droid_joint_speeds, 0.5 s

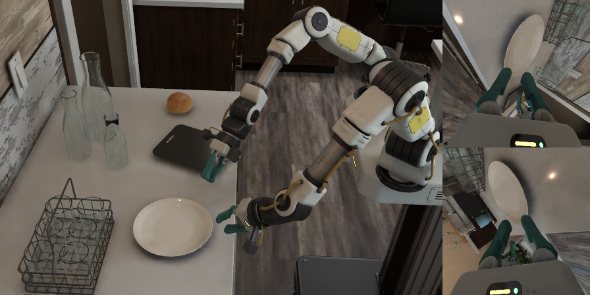R joints -1 53 42 88 -39 4 -91, 553 182 89, 44 64 -63, -36 -52 -78, 17. L joints 51 30 16 116 -97 -34 -41, 501 347 90, 73 -27 -63, 59 -21 78, 17. Torso joints 688. Camera 484 1162 964, 3 -78 -62, -100 -5 1

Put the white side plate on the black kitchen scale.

[0.02, -0.01, 0.03, 0.00, -0.04, 0.02, 0.03, 0.76, -0.01, -0.03, -0.01, 0.00, -0.03, -0.01, 0.04, 0.76, -0.068]
